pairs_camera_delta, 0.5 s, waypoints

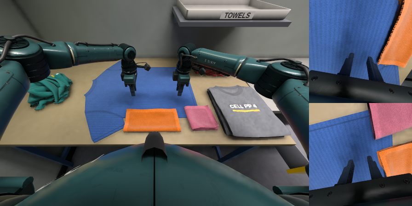R 135 -66 609, 0 69 72, 0 72 -69, 34. L -114 -64 609, 1 70 72, 0 72 -70, 34. Base. Head 0 50. Camera 1308, 0 -64 -77

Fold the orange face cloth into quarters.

R: position x=-47 y=+70 z=-77 rotation rx=+2.1 ry=-14.5 rz=-25.1 | L: position x=-10 y=+7 z=-20 rotation rx=+3.9 ry=+23.5 rz=+22.2 | base forward=+0 left=+0 turn_left=+0.0
